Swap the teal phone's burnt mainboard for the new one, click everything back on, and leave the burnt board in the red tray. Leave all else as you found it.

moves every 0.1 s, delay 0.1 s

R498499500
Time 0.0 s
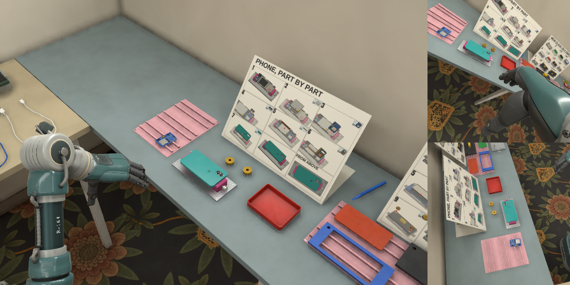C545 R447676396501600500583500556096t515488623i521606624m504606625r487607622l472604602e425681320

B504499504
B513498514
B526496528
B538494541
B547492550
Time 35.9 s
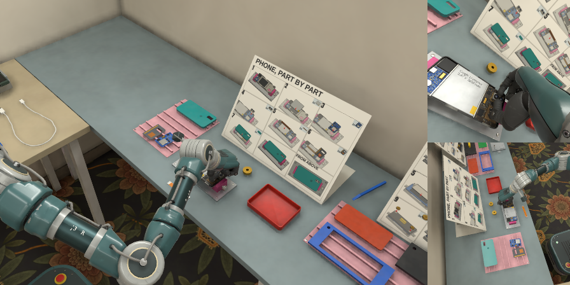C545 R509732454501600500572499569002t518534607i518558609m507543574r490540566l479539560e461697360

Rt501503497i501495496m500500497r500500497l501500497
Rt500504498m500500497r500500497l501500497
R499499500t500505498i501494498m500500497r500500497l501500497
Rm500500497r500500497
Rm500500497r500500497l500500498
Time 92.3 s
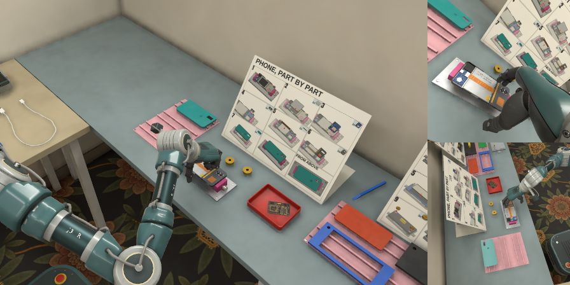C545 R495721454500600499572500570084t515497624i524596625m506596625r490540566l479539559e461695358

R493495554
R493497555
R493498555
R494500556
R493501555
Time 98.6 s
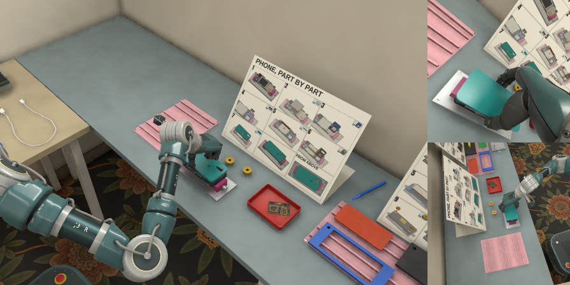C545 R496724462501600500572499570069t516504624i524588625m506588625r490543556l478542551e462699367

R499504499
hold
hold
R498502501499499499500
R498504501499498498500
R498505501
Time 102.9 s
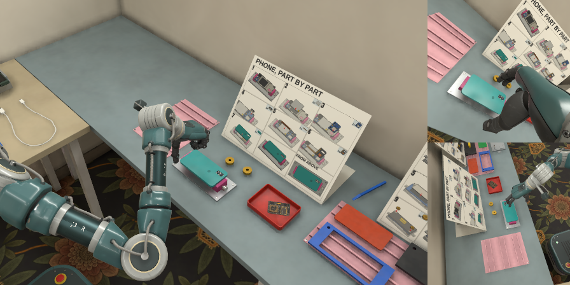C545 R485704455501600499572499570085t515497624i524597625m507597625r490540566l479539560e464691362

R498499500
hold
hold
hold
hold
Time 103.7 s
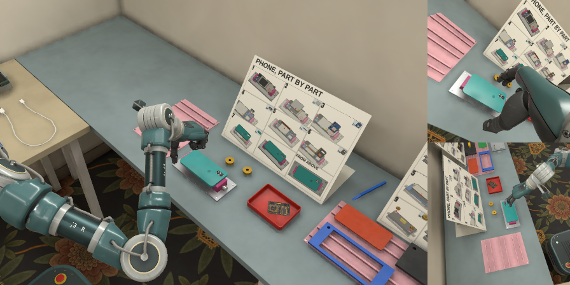C545 R485704454501600499572500570085t515497624i524597625m507597625r490540566l479539560e464691362

done
